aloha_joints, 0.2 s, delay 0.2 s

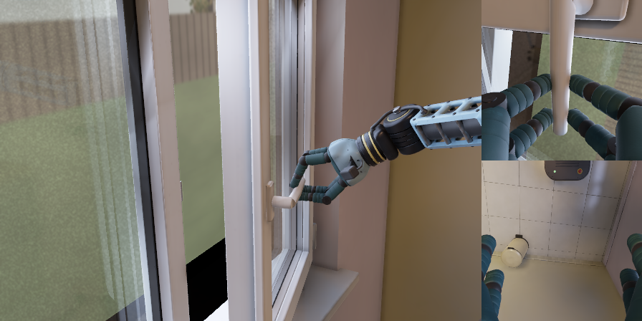R joints 156 19 -96 78 152 -115 -19, 284 -52 1595, 0 0 -100, 0 100 0, 112, tips 19 -66 131, 19 66 131, -19 66 131, -19 -66 131. L joints 154 -16 134 101 149 -45 -97, 386 591 1472, -11 84 -53, -9 52 85, 10, tips 19 12 129, 19 -14 131, -19 -14 131, -19 12 130. Torso joints 931. Camera -479 309 1804, 86 41 -30, 42 -91 -3
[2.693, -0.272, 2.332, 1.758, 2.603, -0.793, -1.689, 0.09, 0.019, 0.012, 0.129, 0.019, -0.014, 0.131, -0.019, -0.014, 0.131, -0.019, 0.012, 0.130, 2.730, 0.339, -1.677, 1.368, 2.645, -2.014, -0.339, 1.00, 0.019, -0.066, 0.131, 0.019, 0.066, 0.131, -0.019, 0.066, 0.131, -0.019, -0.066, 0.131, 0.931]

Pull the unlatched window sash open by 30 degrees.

[2.633, -0.326, 2.496, 1.550, 2.692, -1.222, -1.535, 0.00, 0.018, -0.015, 0.111, 0.019, 0.031, 0.095, -0.019, 0.030, 0.095, -0.019, -0.030, 0.097, 2.728, 0.341, -1.678, 1.367, 2.643, -2.014, -0.342, 1.00, 0.019, -0.066, 0.131, 0.019, 0.066, 0.131, -0.019, 0.066, 0.131, -0.019, -0.066, 0.131, 0.931]
